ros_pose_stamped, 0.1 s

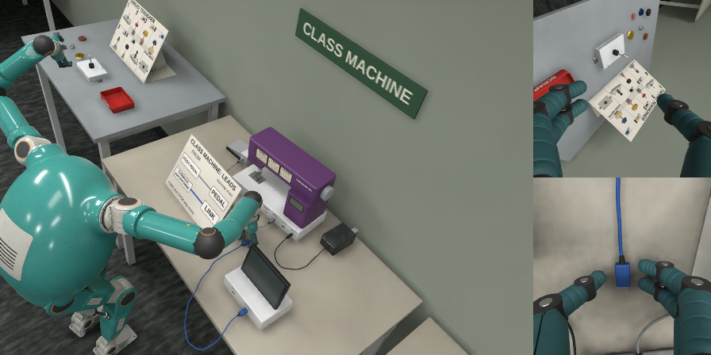R 428 -491 25, -1 0 -100, 23 97 0, 35, tips 0 -27 145, 12 26 147, -12 26 147. L 415 539 391, 61 55 -57, 26 54 80, 79, tips 0 49 145, 12 -47 147, -12 -48 147. Base. Camera -452 -1056 1418, 61 36 -70, 61 -78 13
right_pose: {position: {x: 0.4281, y: -0.4906, z: 0.0250}, orientation: {x: -0.118, y: -0.993, z: 0.002, w: 0.004}}
right_gripper: {position: 0.0354}
right_thumb: {thumb_x: 0.0000, thumb_y: -0.0269, thumb_z: 0.1452}
right_index: {index_x: 0.0115, index_y: 0.0256, index_z: 0.1470}
right_middle: {middle_x: -0.0115, middle_y: 0.0256, middle_z: 0.1468}
left_pose: {position: {x: 0.4152, y: 0.5393, z: 0.3915}, orientation: {x: 0.266, y: 0.846, z: 0.399, w: 0.234}}
left_gripper: {position: 0.0787}
left_thumb: {thumb_x: 0.0000, thumb_y: 0.0485, thumb_z: 0.1453}
left_index: {index_x: 0.0115, index_y: -0.0471, index_z: 0.1469}
left_middle: {middle_x: -0.0115, middle_y: -0.0475, middle_z: 0.1468}
base: {forward: 0.0000, left: 0.0000, turn_left: 0.000}

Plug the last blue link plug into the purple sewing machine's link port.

right_pose: {position: {x: 0.4281, y: -0.4906, z: 0.0200}, orientation: {x: -0.118, y: -0.993, z: 0.002, w: 0.004}}
right_thumb: {thumb_x: 0.0000, thumb_y: -0.0270, thumb_z: 0.1452}
right_index: {index_x: 0.0115, index_y: 0.0257, index_z: 0.1469}
right_middle: {middle_x: -0.0115, middle_y: 0.0263, middle_z: 0.1467}
left_pose: {position: {x: 0.4153, y: 0.5394, z: 0.3914}, orientation: {x: 0.266, y: 0.846, z: 0.399, w: 0.234}}
left_gripper: {position: 0.0791}
left_thumb: {thumb_x: 0.0000, thumb_y: 0.0494, thumb_z: 0.1458}
left_index: {index_x: 0.0115, index_y: -0.0474, index_z: 0.1469}
left_middle: {middle_x: -0.0115, middle_y: -0.0479, middle_z: 0.1468}
